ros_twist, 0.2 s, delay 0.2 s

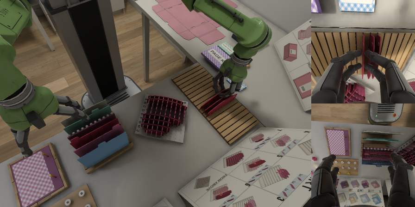R 453 -323 230, 0 0 -100, 0 100 0, 126, tips 18 -74 147, 18 74 147, -18 74 147, -18 -74 147. L 590 244 61, 6 -11 -99, 99 -9 7, 6, tips 18 11 147, 18 -11 147, -18 -11 146, -18 11 146. Base. Camera 737 -251 654, -38 35 -86, 62 78 4

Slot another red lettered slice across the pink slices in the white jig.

right_twist: {linear: {x: 0.000, y: 0.000, z: 0.000}, angular: {x: 0.00, y: 0.00, z: 0.00}}
right_gripper: {position: 0.126}
right_thumb: {thumb_x: 0.000, thumb_y: 0.000, thumb_z: 0.000}
right_index: {index_x: 0.000, index_y: 0.000, index_z: 0.000}
right_middle: {middle_x: 0.000, middle_y: 0.000, middle_z: 0.000}
right_ring: {ring_x: 0.000, ring_y: 0.000, ring_z: 0.000}
left_twist: {linear: {x: 0.006, y: -0.001, z: -0.006}, angular: {x: 0.00, y: 0.00, z: 0.00}}
left_gripper: {position: 0.003}
left_thumb: {thumb_x: 0.000, thumb_y: -0.016, thumb_z: 0.000}
left_index: {index_x: 0.000, index_y: 0.017, index_z: -0.001}
left_middle: {middle_x: 0.000, middle_y: 0.012, middle_z: -0.001}
left_ring: {ring_x: 0.000, ring_y: -0.014, ring_z: 0.000}
cmd_vel: {linear: {x: 0.000, y: 0.000}, angular: {z: 0.00}}
